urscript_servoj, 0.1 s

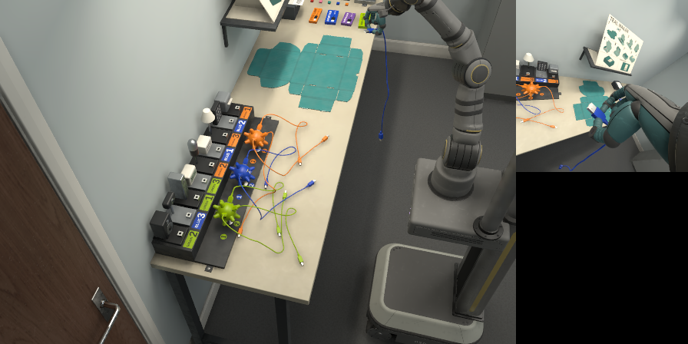R joints 90 27 117 53 -59 103 44, 393 -157 542, 12 11 -99, 66 -75 0, 5, tips 15 26 90, 16 51 92, 6 38 53. Torso joints 574. Base. Camera 302 1197 1491, 22 -60 -77, -96 -27 -7
servoj([1.5715, 0.4659, 2.0505, 0.9205, -1.0258, 1.7995, 0.7683])
rq_move(238)
set_thumb([0.015, 0.026, 0.090])
set_index([0.016, 0.051, 0.092])
set_middle([0.006, 0.038, 0.053])
set_torso([0.574])
set_base([0.000, 0.000, 0.0000])

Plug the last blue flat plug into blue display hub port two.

rq_move(255)
set_thumb([0.015, 0.030, 0.089])
set_index([0.016, 0.047, 0.091])
set_middle([0.006, 0.038, 0.054])
